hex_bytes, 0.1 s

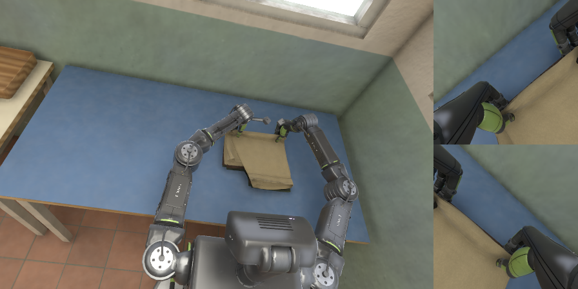R 468 927 734, -5 99 -16, -12 16 98, 5, tips 18 32 125, 21 53 126, 4 51 128, -13 48 122, -27 49 109. L 275 928 736, 4 99 -16, -13 -16 -98, 2, tips 18 -34 124, 21 -53 126, 4 -49 127, -12 -47 122, -28 -49 109. Base. Camera 983, 15 81 57, 98 -18 0

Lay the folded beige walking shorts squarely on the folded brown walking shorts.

800800800800800800FFF800800800800800800800800800800800800800800800800800800800800800FE9800800800800800800800800800800800800800800800800800800
